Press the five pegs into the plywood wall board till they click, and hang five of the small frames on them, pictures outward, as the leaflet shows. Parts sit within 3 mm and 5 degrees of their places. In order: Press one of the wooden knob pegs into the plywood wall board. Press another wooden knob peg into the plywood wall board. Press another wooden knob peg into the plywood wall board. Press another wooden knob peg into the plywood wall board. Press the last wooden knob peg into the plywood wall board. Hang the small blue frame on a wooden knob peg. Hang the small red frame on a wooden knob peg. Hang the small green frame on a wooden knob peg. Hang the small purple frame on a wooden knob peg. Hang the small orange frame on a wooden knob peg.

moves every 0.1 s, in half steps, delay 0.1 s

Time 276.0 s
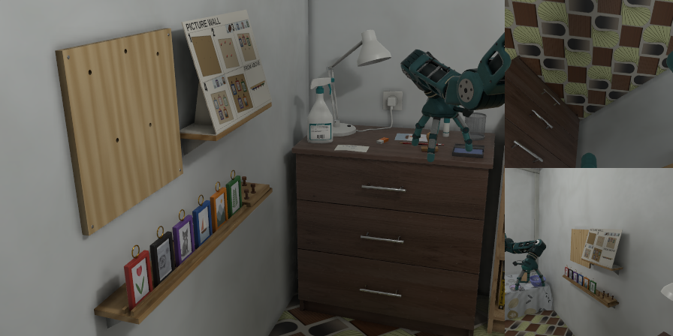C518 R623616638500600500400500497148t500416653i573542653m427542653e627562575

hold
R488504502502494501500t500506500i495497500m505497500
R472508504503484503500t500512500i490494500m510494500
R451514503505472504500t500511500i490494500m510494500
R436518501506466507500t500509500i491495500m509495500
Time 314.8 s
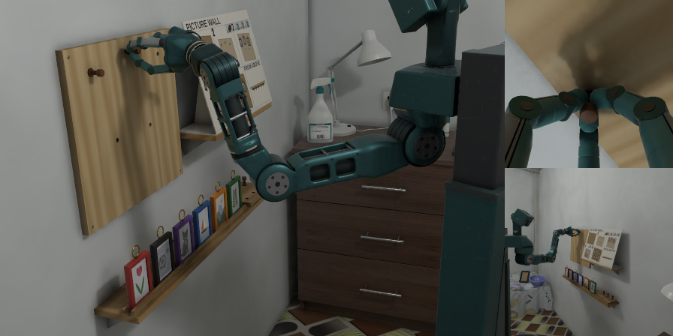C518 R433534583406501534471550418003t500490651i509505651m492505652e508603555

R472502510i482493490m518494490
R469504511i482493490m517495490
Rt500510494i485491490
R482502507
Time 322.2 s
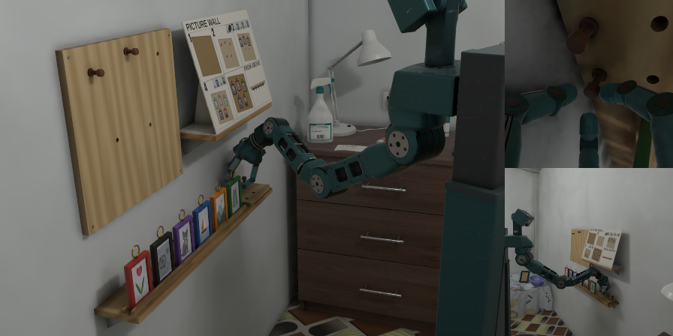C518 R476659694450586490545516412026t500479653i518510652m482510652e548636634

R497522501
R497512501
hold
hold
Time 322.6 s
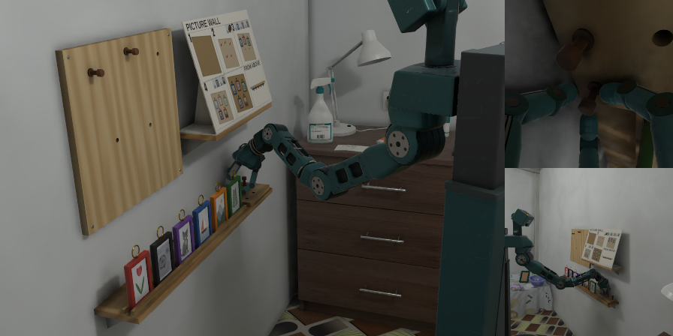C518 R476662694450586490545515412026t500479653i518510652m482510652e549637633

hold
Rt500505500i496498500m504498500
hold
Rt500506500i496498500m504498500
Rt500506500i496498500m504498500
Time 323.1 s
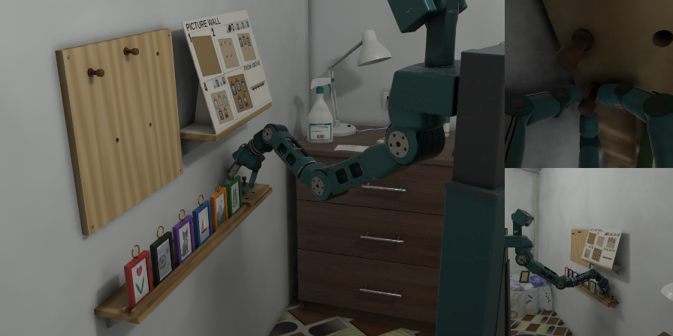C518 R476662694450586490545516412016t500484653i515508652m485508652e549637633

Rt500505500i496498500m504498500
Rt500506500i496498500m504498500
Rt500503499i497498499m503498499
Rt500507496i491495495m509495495
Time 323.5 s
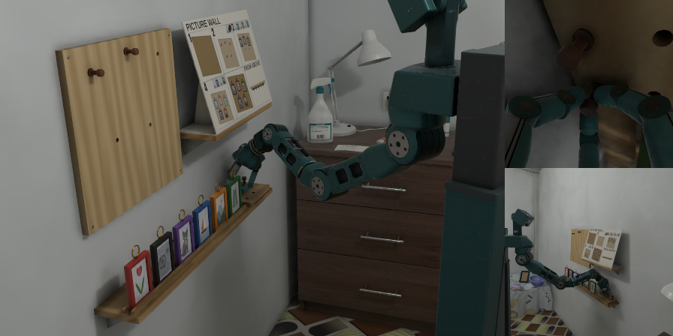C518 R476662694450586490545516412012t500487654i513507653m487508653e549637633

Rt500512493i486492491m515491491
Rt500513492i484491489m516491489
R500490500i485491490
R500474500m515491491
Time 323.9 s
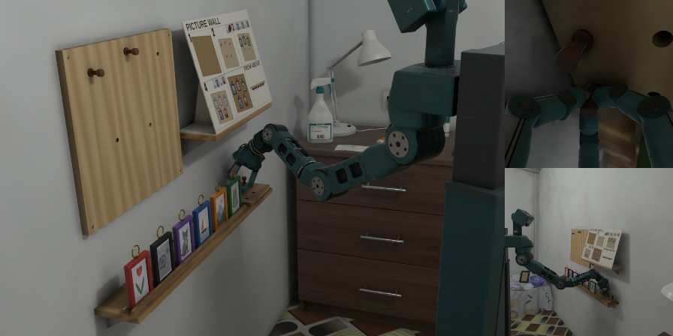C518 R476662694451586490545515412009t500488652i511507652m489507652e549636633

R512454498500500504500i486492491
R533442494501502509500t500512494
R555434488503504514500
R566426478505506519500
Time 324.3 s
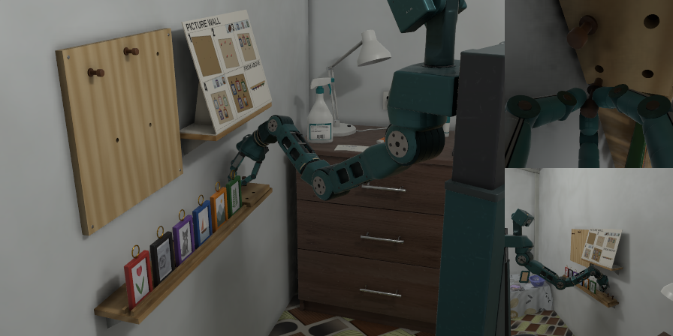C518 R482650693445583492542519412009t500488652i511507651m489507652e552638634

R568420468506506522500
R564416457506506522500
R556414450507504520500
R547412446505504519500
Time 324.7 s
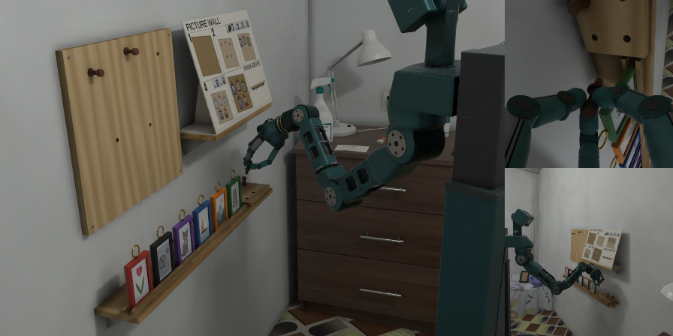C518 R494633685433574499534530411009t500488652i511507651m489507652e559646632

R539410443505504519500
R533408442505506519500
R525406441505506519500
R519404441502504520500
